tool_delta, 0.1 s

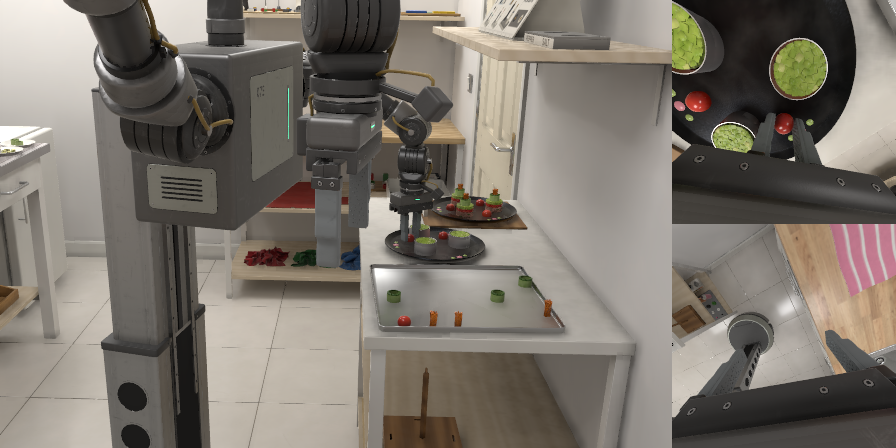R 12 219 657, 0 100 0, -25 0 -97, 110. L 208 606 1804, 0 100 0, -86 0 -52, 25. Base. Camera 1521, 0 30 95, 100 -2 0

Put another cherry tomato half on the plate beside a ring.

R500500500 L500500510500500500499 B500500500
